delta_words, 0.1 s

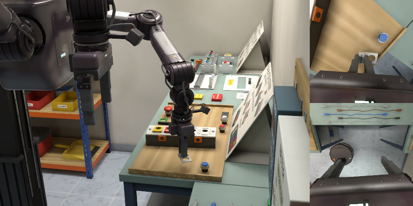R -126 284 741, 0 100 0, -14 0 -99, 110. L 71 647 1217, 0 100 0, 27 0 -96, 15. Base. Camera 711, -1 35 94, 100 4 0

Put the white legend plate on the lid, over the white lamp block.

R right 0 L right 5 up 11 away 9 ccw 11 close 15 B500500500
